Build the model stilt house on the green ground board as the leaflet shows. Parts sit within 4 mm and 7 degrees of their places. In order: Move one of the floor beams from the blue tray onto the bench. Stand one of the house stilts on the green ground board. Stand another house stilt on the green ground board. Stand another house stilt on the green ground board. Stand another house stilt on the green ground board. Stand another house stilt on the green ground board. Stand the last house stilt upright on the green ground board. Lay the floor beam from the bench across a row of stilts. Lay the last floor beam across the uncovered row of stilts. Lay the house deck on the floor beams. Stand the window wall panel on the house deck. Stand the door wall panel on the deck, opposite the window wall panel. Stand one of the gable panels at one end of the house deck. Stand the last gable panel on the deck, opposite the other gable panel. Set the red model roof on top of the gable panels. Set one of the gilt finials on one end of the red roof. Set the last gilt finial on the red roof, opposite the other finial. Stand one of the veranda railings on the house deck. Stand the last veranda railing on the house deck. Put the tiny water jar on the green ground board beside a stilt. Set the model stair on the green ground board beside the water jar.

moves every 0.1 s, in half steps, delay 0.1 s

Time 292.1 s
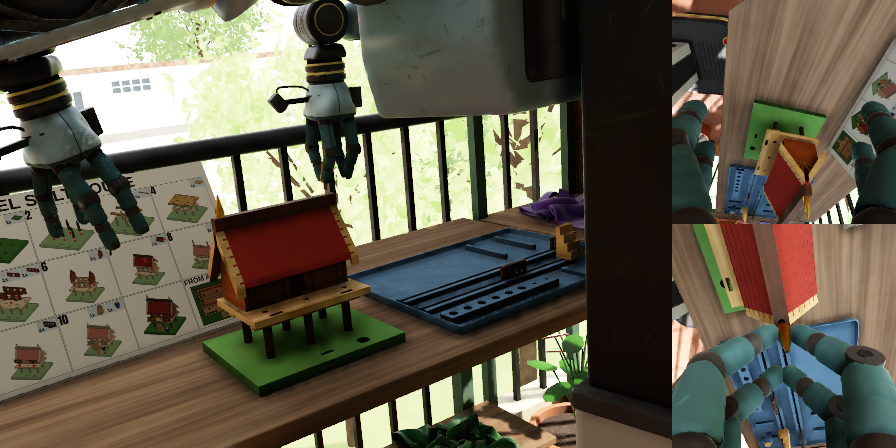C514 R494543496498600504457496590007t519489631i519512631m481505630r481494631e568491517 L427540426514598516426500567112t519566631i519434631m481434631r481566631e434493342

R501502504506460501500
R501506502503474500500
R501508502
R503508500
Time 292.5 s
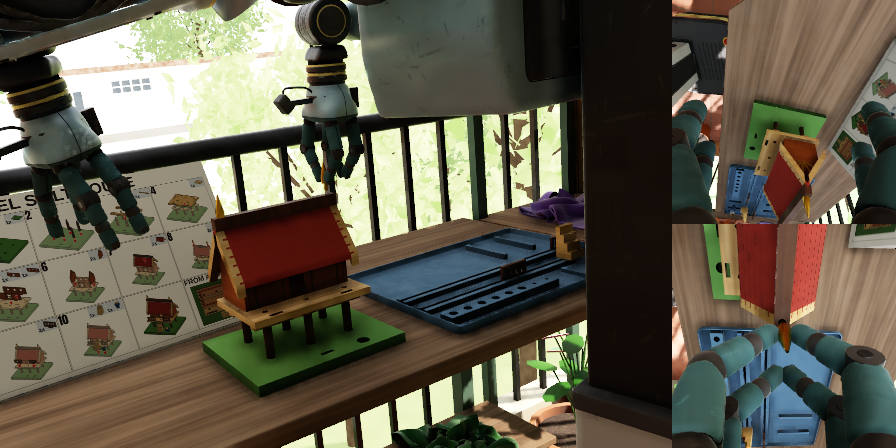C514 R493543497497600506438493578007t519489631i519512631m481505630r481494631e568491517 L427541426514598516426500567112t519566631i519434631m481434631r481566631e434493342

R503506500
R503504500
R503504500
R502504499
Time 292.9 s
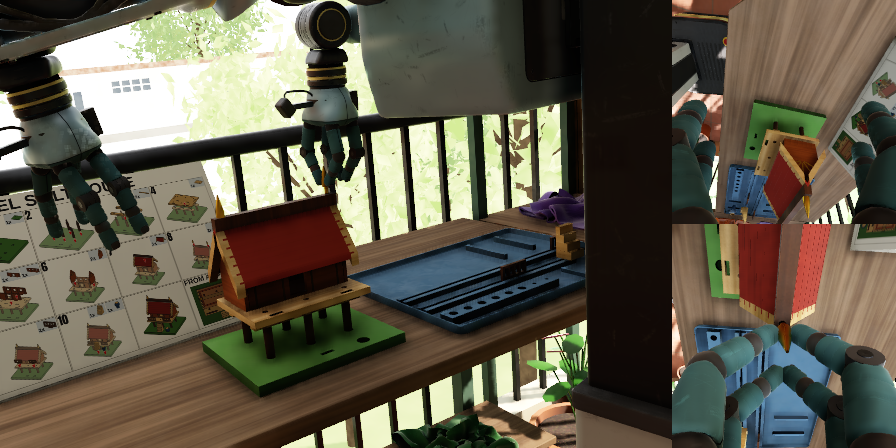C514 R493544497497600506437493577007t519489631i519512631m481505630r481494631e568491517 L427541426514598516426500567112t519566631i519434631m481434631r481566631e434493342

R502504499
R502504499
R503506500
R503508500
